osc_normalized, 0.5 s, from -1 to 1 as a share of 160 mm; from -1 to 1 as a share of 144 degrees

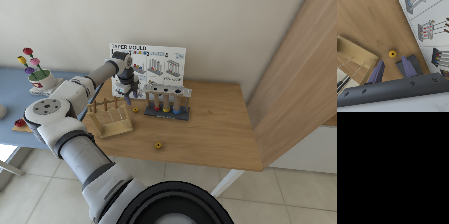R 795 251 880, 0 -1 -100, 94 -35 0, 48. Base. Head 6 50. Camera 246 8 1457, 64 7 -77, 10 -99 0

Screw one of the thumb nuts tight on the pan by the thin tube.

[-0.001, -0.003, -0.048, 0.000, -0.001, 0.008, 0.13, 0.000, 0.000, 0.000, 0.000, 0.000]
